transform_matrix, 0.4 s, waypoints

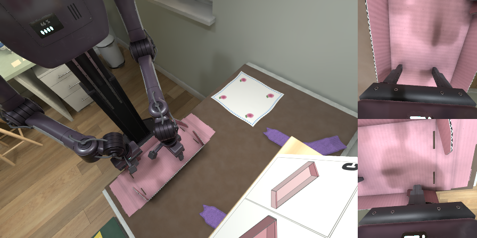R 339 -119 40, 0 0 -100, 0 -100 0, 0. L 421 39 27, 0 0 -100, -100 -1 0, 79. Base. Camera 701 -61 736, -46 28 -84, 68 72 -14
right matrix: 1.000 -0.002 0.002 0.339 -0.002 -1.000 0.000 -0.119 0.002 0.000 -1.000 0.040; gripper: 0.000
left matrix: 0.009 -1.000 0.000 0.421 -1.000 -0.009 -0.003 0.039 0.003 0.000 -1.000 0.027; gripper: 0.079
base: 0.000 0.000 0.000

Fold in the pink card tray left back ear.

right matrix: 1.000 -0.002 0.001 0.360 -0.002 -1.000 0.002 -0.144 0.001 -0.002 -1.000 0.052
left matrix: 0.007 -1.000 -0.002 0.420 -1.000 -0.007 -0.004 0.039 0.004 0.002 -1.000 0.022; gripper: 0.080
